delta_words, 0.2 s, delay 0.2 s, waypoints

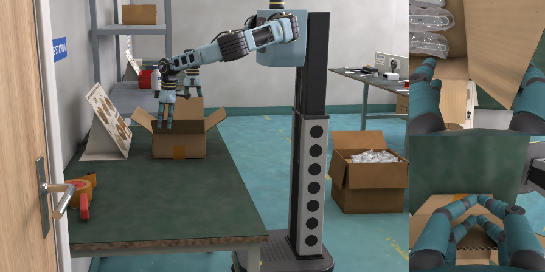R -56 409 2200, 0 99 -12, 100 0 1, 0, tips 19 -5 131, 19 7 131, -19 6 132, -19 -7 132. L -156 414 1863, -11 99 8, 0 8 -100, 112, tips 19 69 130, 19 -66 131, -19 -66 131, -19 69 130. Base. Camera 1328, 0 25 97, 100 1 0

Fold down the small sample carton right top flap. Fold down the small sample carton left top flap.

R up 10 near 47 tipaway 3 cw 1 open 1t500503499i500495497m500494497r500505497 L up 18 away 42 tipnear 2t500497502r500498501 B500499500
